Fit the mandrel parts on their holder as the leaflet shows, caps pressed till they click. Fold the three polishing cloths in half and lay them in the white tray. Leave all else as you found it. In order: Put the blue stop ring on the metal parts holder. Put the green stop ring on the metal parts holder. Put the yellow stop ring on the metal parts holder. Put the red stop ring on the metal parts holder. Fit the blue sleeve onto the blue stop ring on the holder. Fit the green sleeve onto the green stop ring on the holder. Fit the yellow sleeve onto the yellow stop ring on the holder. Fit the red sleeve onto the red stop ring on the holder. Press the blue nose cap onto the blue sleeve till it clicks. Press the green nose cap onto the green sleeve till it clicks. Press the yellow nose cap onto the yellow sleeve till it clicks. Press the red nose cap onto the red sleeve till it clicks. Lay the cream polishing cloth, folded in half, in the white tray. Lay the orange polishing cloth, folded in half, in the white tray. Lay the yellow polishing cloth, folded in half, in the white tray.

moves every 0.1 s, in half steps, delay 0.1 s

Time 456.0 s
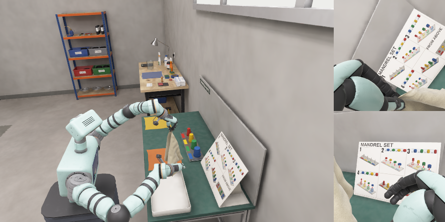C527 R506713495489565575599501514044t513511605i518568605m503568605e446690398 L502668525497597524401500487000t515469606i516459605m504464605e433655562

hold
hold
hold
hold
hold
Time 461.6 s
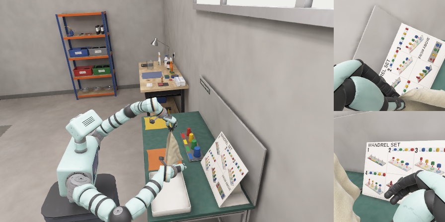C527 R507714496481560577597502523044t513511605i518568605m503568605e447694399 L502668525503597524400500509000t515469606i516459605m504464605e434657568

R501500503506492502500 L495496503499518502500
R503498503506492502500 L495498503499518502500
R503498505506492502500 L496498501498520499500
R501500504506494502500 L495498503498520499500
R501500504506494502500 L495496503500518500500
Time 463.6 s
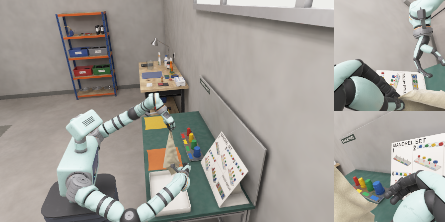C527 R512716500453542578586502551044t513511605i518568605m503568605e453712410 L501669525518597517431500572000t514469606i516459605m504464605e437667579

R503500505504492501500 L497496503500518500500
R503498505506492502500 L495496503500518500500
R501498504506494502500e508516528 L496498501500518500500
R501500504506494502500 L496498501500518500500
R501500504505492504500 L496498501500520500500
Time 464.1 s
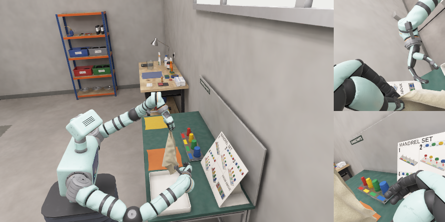C527 R513717500447537576582501557044t513511605i518568605m503568605e455715416 L501668525520597514445500583000t514469606i516459605m504464605e438669579

R501500504503492503500e508514532 L495498503500520500500
R501500504504494501500 L495498503500516500500
R501500504504494501500 L496498501500512500500
R501496503e505506525 L496496501500510500500
R499496502502498501500e503508522 L495496503500508500500
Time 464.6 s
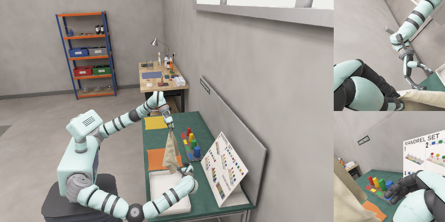C527 R514718501441533574578500562044t513511605i518568605m503568605e456718422 L500669525522597511458500591000t514469606i516459605m504464605e439670578

hold
hold
hold
hold
hold
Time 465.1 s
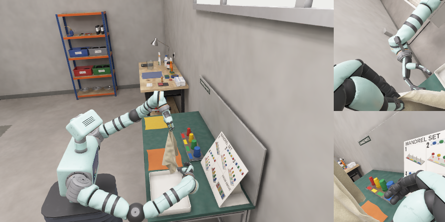C527 R514718501440532574578500563044t513511605i518568605m503568605e456719424 L500669525522597510461500592000t514469606i516459605m504464605e439670578

hold
hold
hold
hold
R496496499 L496498499
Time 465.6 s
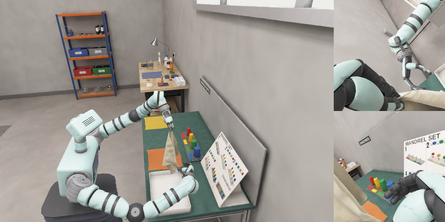C527 R514718501440532574578500563044t513511605i518568605m503568605e456719424 L500669525522597510461500592000t514469606i516459605m504464605e439670578

hold
hold
L497496501
hold
hold
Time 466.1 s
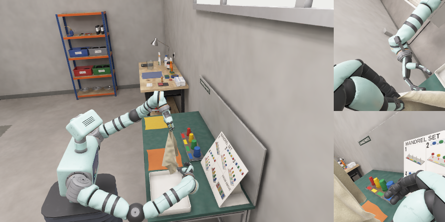C527 R514718501440532574578500563044t513511605i518568605m503568605e456719423 L500668525522597510460500592000t514469606i516459605m504464605e439670577

hold
hold
hold
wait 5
R495498503500498500500t500502500i500499500m500499500
R494498506500494500500t500503500e505502523
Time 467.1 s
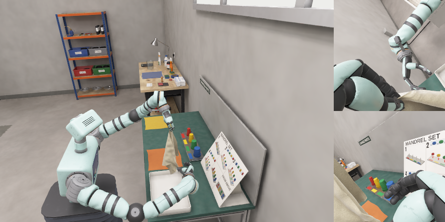C527 R514718501440532574578500563044t513511605i518568605m503568605e456719423 L500668525522597510461500592000t514469606i516459605m504464605e439670577

R492498512500490500500t500508499i500495500m500498500e506504533
R491500516500488500500t500501500i500499500m500499500e505500537
R490500518500488500500t500507500i500495500m500497500e508494540
R488500519500486500500t500498500i500500501m500498500e509492543
R486500518500484500500i500500501e510488547
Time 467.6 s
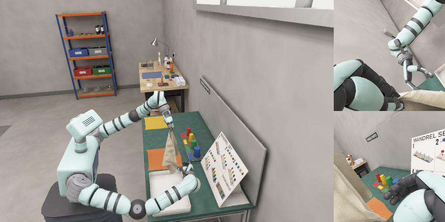C527 R513718504434532568572500569037t513516604i518565605m503566605e458719430 L500668525522597510460500592000t514469606i516459605m504464605e439670577

R488500519500484500500i500501500e509486549
R486500518500486500500e507486544
R482502517500488500500e503492537
R480502517501492498500e499502523
R477504518e496514511
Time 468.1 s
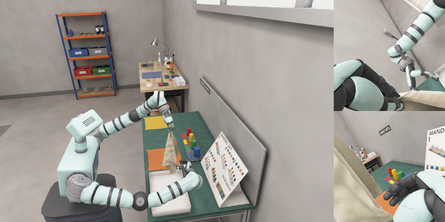C527 R510719508425531559562500579038t513514604i518564606m503564605e459717440 L501668525522597510460500592000t514469606i516459605m504464605e439670577

R477504513500498500500e496518507
R480504510e496516507
R485502508e498512508
R487500506e499510508
hold
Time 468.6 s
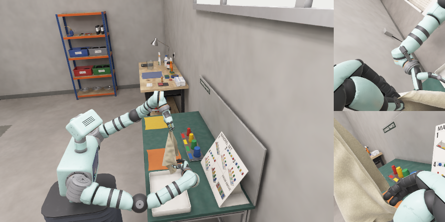C527 R505721512424531557560500580038t513514604i518564605m503564605e458722441 L500669525522597510460500592000t514469606i516459605m504464605e439670577

hold
hold
hold
Rt500505500i500495500m500495500
hold
Ri500494500m500495500
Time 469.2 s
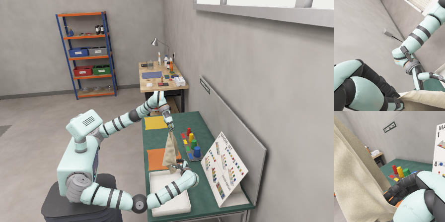C527 R504721512424531557560500580034t513516604i518562605m503562605e458723441 L500668525522597510461500592000t514469606i516459605m504464605e439670577

Rt500504500i500494500m500495500
Rt500503500i500494500m500495500
Rt500503500i500494500m500495500
Rt500503500i500494500m500495500
Rt500503500i500494500m500495500
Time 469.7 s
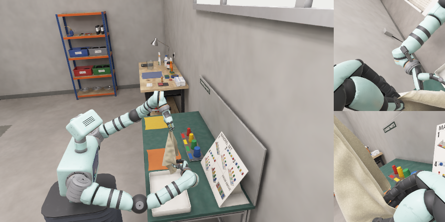C527 R504721512424531557560500580021t513521604i518553606m503555605e458723441 L500668525522597510461500592000t514469606i516459605m504464605e439670577

Rt500504500i500494500m500495500
Rt500504500i500494500m500495500
Rt500504500i500494500m500495500
Rt500504500i500494499m500495500
Rt499504500i500496499m500495500
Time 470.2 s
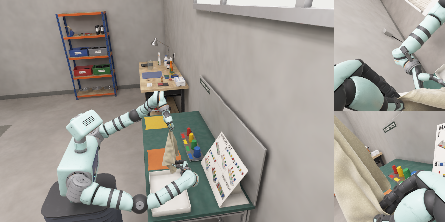C527 R505721512424531557560500580008t513526604i518545606m503547605e458723441 L500668525522597510461500592000t514469606i516459605m504464605e439670577

Rt499504500i500497499m500495500
Rt500504500i500496499m500495500
Rt500505500m500494500
Rt500505500
Rt500507500
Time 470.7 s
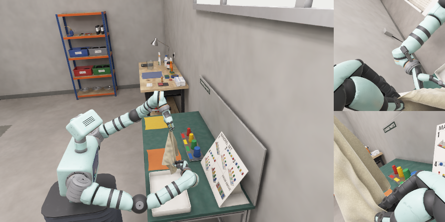C527 R505721512424531557560500580000t513529605i518541605m503541606e458723441 L500668525522597510461500592000t514469606i516459605m504464605e439670577

Rt500507498i499496499m501496498
Rt501512496i499493497m501494497
Rt501515495i499490496m501493496
hold
hold
Ri497493497
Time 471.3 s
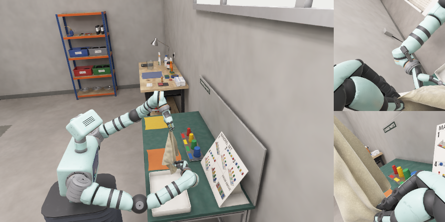C527 R504721512424531557560500580000t513528606i520539604m504541607e458723441 L500668525522597510461500592000t514469606i516459605m504464605e439670577

hold
hold
hold
hold
hold
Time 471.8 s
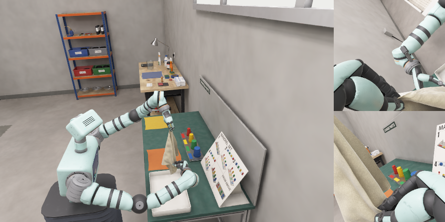C527 R505721512424531557560500580000t512528606i517539604m504541607e458723441 L500668525522597510461500592000t514469606i516459605m504464605e439670577

hold
hold
hold
hold
hold
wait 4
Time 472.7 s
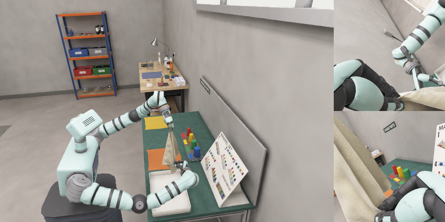C527 R504721512424531557560500580000t512528606i517539604m504541607e458723441 L500668525522597510461500592000t514469606i516459605m504464605e439670577

hold
hold
hold
hold
hold
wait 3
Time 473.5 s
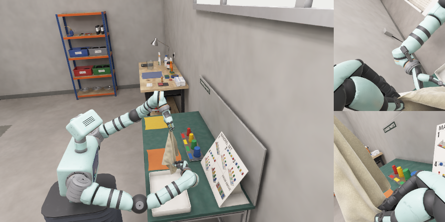C527 R504721512424531557560500580000t512528606i517539604m504541607e458723441 L500668525522597510461500592000t514469606i516459605m504464605e439670577

hold
hold
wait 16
R497496497497500497500 L497498503500498500500
R498494493496502494500 L496500505498494499500
R497490489494506492500 L496500507497490501500
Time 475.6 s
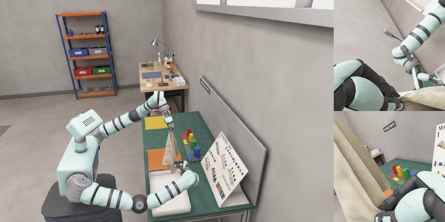C527 R505721512425533557560500580000t512528606i517539604m504541607e458723441 L500669525522597510459500591000t514469606i516459605m504464605e439670578

R499490485492508491500 L497500510499486502500
R497488482491510489500 L497502510499484502500
R498486480490512486500 L496504511497484503500
R499486479488512486500 L496504513497482503500
R500486481487510487500 L496504513499482502500
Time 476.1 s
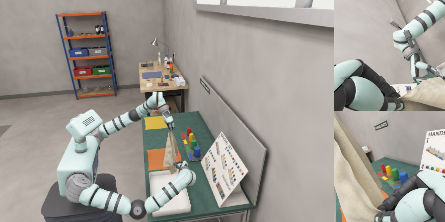C527 R505720508434546560567500574000t512528606i517539604m504541607e457724433 L500670528518598511447501585000t514469606i516459605m504464605e438671581

R500486481487510487500 L496504511499482502500
R498484480487510487500 L498506512497480503500
R497484482487510487500 L498506512497482503500
R499486483487512487500 L498506512497482503500
R499484483487512487500 L496508511497482503500
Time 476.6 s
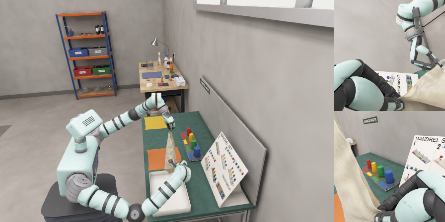C527 R506717502447560559575500567000t512528606i517539604m504541607e456721425 L500672531514598512433500574000t514469606i516459605m504464605e437671584

R499484483487510487500 L496508511497482501500
R499484485487510489500 L497508510497482501500
R499486485487512489500 L497510510497482503500
R499486485487512489500 L499512510497480503500
R498484487486510491500 L499512510497482501500
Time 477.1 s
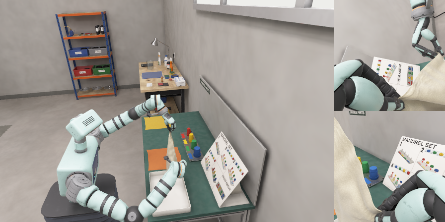C527 R507714498460573556582500558000t512529606i517539604m504541607e455718418 L500676534509599511421500561000t514469606i516459605m504464605e436672588

R498484487484510491500 L497512510497482501500
R498486487485512489500 L497512510497482501500
R498484487485512489500 L498512508497482501500
R498484487484512491500 L498514506497482501500
R498484487483512493500 L499516508497482501500
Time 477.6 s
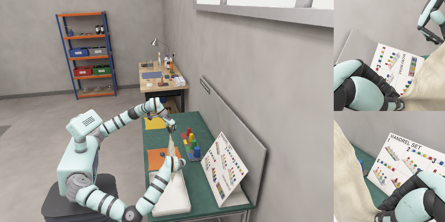C527 R508711493473584548587500549000t512529606i517539604m504541607e455712414 L501680536506599510411500546000t515469606i516459605m504464605e435672590

R497484489483510493500 L498516508495482503500
R497486489483510493500 L498516508495480503500
R499486491484512491500 L498518506497480501500
R499486491483512493500 L498518506498482499500
R497484491483510494500 L498518506496482501500
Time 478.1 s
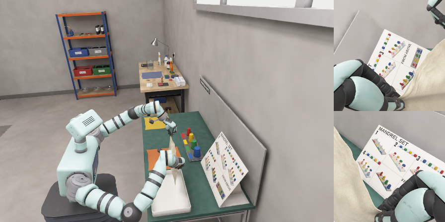C527 R508708490485592537592500539000t512529606i517539604m504541607e455705412 L501686537502600508404500529000t515469606i516459605m504464605e434673592

R499484491483512493500 L498518506496482501500
R498486493483512493500 L499520504497482501500
R498486493483510494500 L499520504497482501500
R498486493483510494500 L499520504496482499500
R498486493483512494500 L499520502496482499500
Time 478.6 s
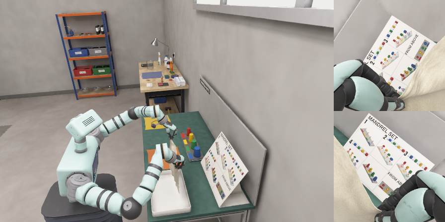C527 R509705487493597523596500529000t512529606i517539604m504541607e455697413 L501692538501600505401500512000t515469606i516459605m504464605e434674594

R497486495483512494500 L497522501496482501500
R497486495482512496500 L497522501496482501500
R497486497482510496500 L499522502498482499500
R497488497484510497500 L500520500498484499500
R497490497486508498500 L498514499498486499500
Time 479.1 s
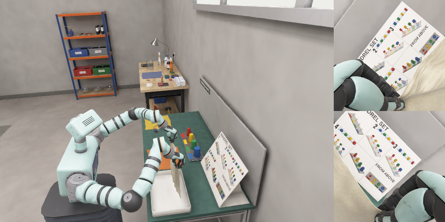C527 R509703485498600507598501518000t512529606i517539604m504541607e456690416 L502699539500600501400500495000t515469606i516459605m504464605e434676594

R499492497489506496500 L497510501498488499500
R499492497492504498500 L497506501498492499500
R496494499496502499500 L498502499
hold
hold
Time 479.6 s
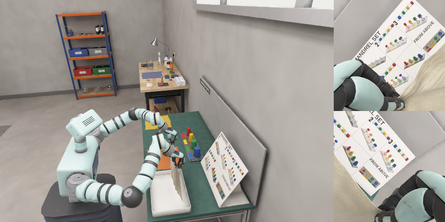C527 R509702484500600499599500514000t512529606i517539604m504541607e456686418 L502702538500600500401500487000t515469606i516459605m504464605e434676594

L496498501
hold
hold
hold
hold
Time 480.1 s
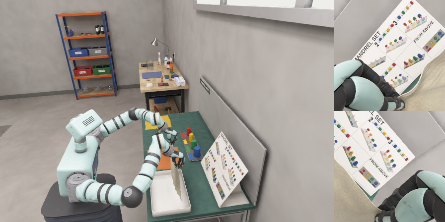C527 R509702484500600500599500514000t512529606i517539604m504541607e456686418 L502702539500600500401500487000t515469606i516459605m504464605e434676594

hold
hold
R500500500 L500498500
R502502501 L502502501
R504504501 L503506503
R504508499 L505508504
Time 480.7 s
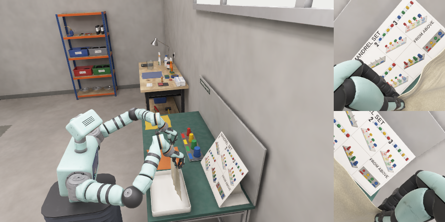C527 R509702484500600500599500514000t512529606i517539604m504541607e457686418 L502702539500600500401500487000t515469606i516459605m504464605e435676594

R506512500500502500500 L506510502
R508512501 L506512502
R508512501 L508512502
R508512501 L509512505500498500500
R508512501 L507512504
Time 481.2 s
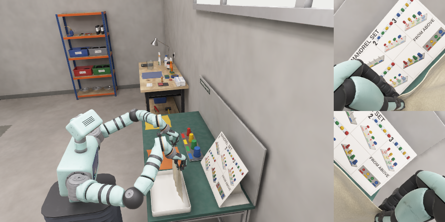C527 R512706484500600500599500513000t512529606i517539604m504541607e457689419 L505706539500600500401500487000t515469606i516459605m504464605e435679594

R508512501e504522508 L508512502
R506512500 L508512502
R508512501 L507512504
R506512500 L505510504
R504508499 L506508502
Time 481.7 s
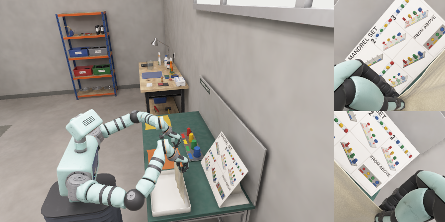C527 R515710484500600500599500513000t512529606i517539604m504541607e458693420 L508710540500600500401500486000t515469606i516459605m504464605e436682593

R504504501 L504506501
R502502501 L499504502
hold
R498498499 L497498501
hold
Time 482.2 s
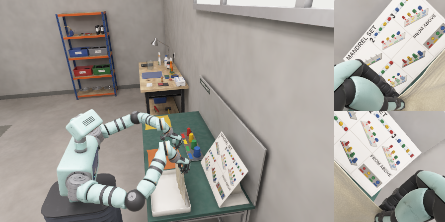C527 R517712484500600500599500513000t512529606i517539604m504541607e458694421 L509712540500600500401500487000t515469606i516459605m504464605e437683593

hold
hold
hold
hold
R492500499502500501500 L494500500
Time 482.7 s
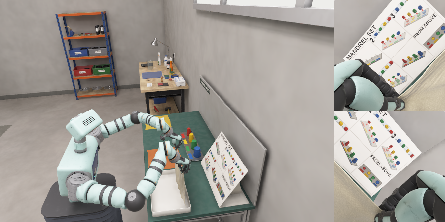C527 R517712484500600500599500513000t512529606i517539604m504541607e458694421 L509712541500600500401500487000t515469606i516459605m504464605e437683593

R488504498 L490504499
R486508498 L485508499
R482512498 L482512498
R478516497 L477516499
R476518496 L475518498
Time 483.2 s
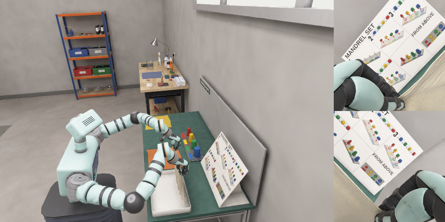C527 R514715484500600500599500513000t512529606i517539604m504541607e457695418 L507715540500600500401500487000t515469606i516459605m504464605e436684594

R476518496 L476518496
R476518496 L476518496
R476520496500500500500 L475518498
R476520496 L475520498
R475518498 L476520496
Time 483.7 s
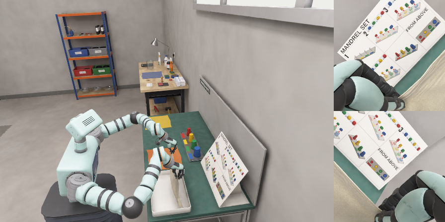C527 R508721483500600500599500513000t512529606i517539604m504541607e456698414 L501721539501600500401501486000t515469606i516459605m504464605e434686598

R475518498 L476518496
R476518496 L475518498
R474518496 L475518498
R474520496 L476520496
R476518496 L476520496
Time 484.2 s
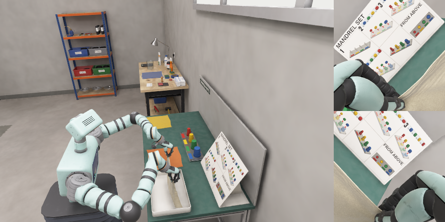C527 R502727482500600500599500513000t512529606i517539604m504541607e454701410 L495727539501600500401501486000t515469606i516459605m504464605e433688601

R476518496 L475518498
R476520496 L475518498
R475518498 L475520498
R475518498 L475520498
R476520496 L476518496499500502500
